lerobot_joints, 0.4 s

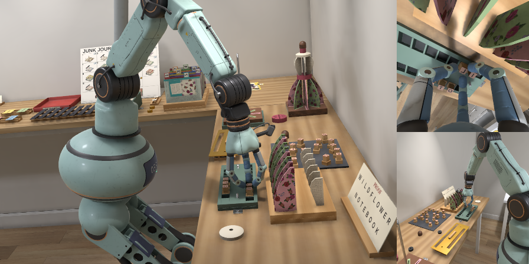R joints 39 33 98 14 38 38, 405 -329 48, 8 -1 -100, 6 -100 2, 23, tips 0 -19 146, 17 10 146, -17 10 146. Torso joints 228. Base. Camera 525 -1549 604, -18 93 -31, 98 16 -11
{"j1.pos": 38.7, "j2.pos": 32.9, "j3.pos": 97.6, "j4.pos": 13.8, "j5.pos": 38.5, "j6.pos": 37.9, "grip.pos": 16, "thumb_x.pos": 0.0, "thumb_y.pos": -19.5, "thumb_z.pos": 146.3, "index_x.pos": 16.7, "index_y.pos": 9.8, "index_z.pos": 146.4, "middle_x.pos": -16.6, "middle_y.pos": 9.7, "middle_z.pos": 146.5, "t1.pos": 228.2, "forward.pos": 0.0, "left.pos": 0.0, "turn_left.pos": 0.0}

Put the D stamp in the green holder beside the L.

{"j1.pos": 32.3, "j2.pos": 23.2, "j3.pos": 105.8, "j4.pos": 9.8, "j5.pos": 39.3, "j6.pos": 49.9, "grip.pos": 16, "thumb_x.pos": 0.0, "thumb_y.pos": -19.4, "thumb_z.pos": 146.3, "index_x.pos": 16.5, "index_y.pos": 9.8, "index_z.pos": 146.5, "middle_x.pos": -16.7, "middle_y.pos": 9.1, "middle_z.pos": 147.2, "t1.pos": 228.2, "forward.pos": 0.0, "left.pos": -0.1, "turn_left.pos": 0.0}
